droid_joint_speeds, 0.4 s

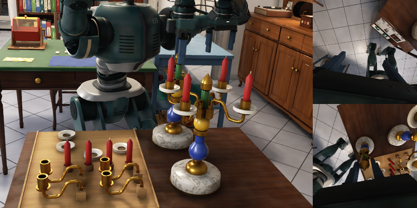R joints 125 21 -100 89 -58 94 2, 431 -56 284, 0 0 -100, 90 -44 0, 34. L joints 136 77 -99 135 -56 108 -117, 259 282 252, 0 0 -100, 0 -100 0, 110. Torso joints 320. Base. Camera 1258 -733 543, -75 55 -36, 57 82 7

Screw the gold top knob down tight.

[-0.22, 0.03, 0.29, 0.00, -0.20, 0.19, -1.99, 0.69, 0.00, 0.00, 0.00, 0.00, 0.00, 0.00, 0.00, 0.00, 0.001, 0.000, 0.000, 0.000]
